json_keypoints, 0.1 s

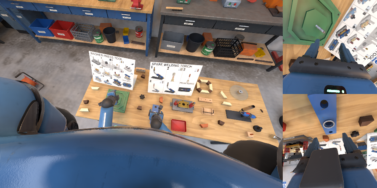R 348 -66 84, 59 -2 -81, 3 100 0, 80. L 422 282 137, 63 12 -77, 71 31 63, 65. Base. Camera 91 10 923, 43 7 -90, 17 -99 0
{"right": {"points": [277.7, -64.3, 180.7, 346.7, -116.3, 83.6, 349.5, -16.5, 83.4]}, "left": {"points": [346.1, 267.0, 228.7, 451.6, 295.2, 163.4, 391.4, 268.5, 109.8]}, "base": [0.0, 0.0, 0.000]}

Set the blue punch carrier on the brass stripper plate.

{"right": {"points": [278.0, -63.7, 178.9, 346.8, -115.4, 81.6, 349.5, -15.7, 81.6]}, "left": {"points": [345.9, 266.9, 228.9, 451.4, 295.1, 163.6, 391.3, 268.5, 110.0]}, "base": [0.0, -0.1, 0.000]}
